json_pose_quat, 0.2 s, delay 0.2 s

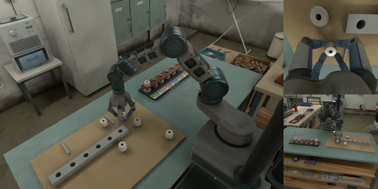R 555 217 49, 0 0 -100, 73 68 0, 44, tips 0 -31 157, 31 0 157, 0 32 157, -32 0 158. Base. Camera -38 634 771, 56 -53 -64, -72 -69 -4
{"arm": {"position": [0.555, 0.217, 0.049], "rotation": [0.000, -0.399, -0.917, -0.001], "gripper": 0.044, "thumb": [0.000, -0.031, 0.157], "index": [0.031, 0.000, 0.157], "middle": [0.000, 0.032, 0.157], "ring": [-0.032, 0.000, 0.158]}, "base": [0.000, 0.000, 0.000]}

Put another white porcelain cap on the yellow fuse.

{"arm": {"gripper": 0.031, "thumb": [0.000, -0.027, 0.158], "index": [0.023, 0.000, 0.158], "middle": [0.000, 0.024, 0.157], "ring": [-0.028, 0.000, 0.157]}}
